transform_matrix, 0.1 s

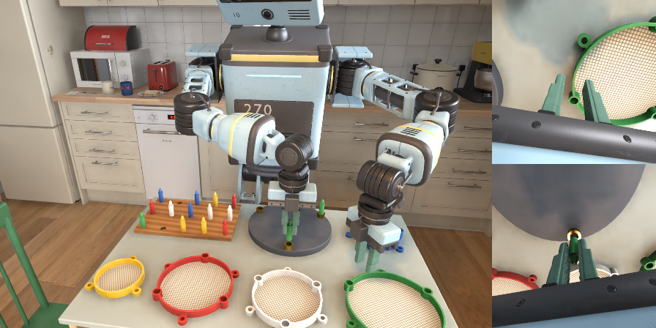R 491 75 186, 0 0 -100, -2 100 0, 12. L 560 248 162, 0 0 -100, 86 50 0, 26. Base. Camera 1178 65 673, -90 -13 -41, -14 99 0
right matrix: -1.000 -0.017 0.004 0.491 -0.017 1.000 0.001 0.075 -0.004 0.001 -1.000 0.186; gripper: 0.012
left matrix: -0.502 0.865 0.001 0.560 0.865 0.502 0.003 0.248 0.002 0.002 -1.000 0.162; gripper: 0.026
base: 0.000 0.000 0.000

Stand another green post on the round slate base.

right matrix: -1.000 -0.017 0.004 0.492 -0.017 1.000 0.001 0.074 -0.004 0.001 -1.000 0.185; gripper: 0.000
left matrix: -0.503 0.865 0.001 0.561 0.865 0.503 0.002 0.248 0.002 0.002 -1.000 0.161
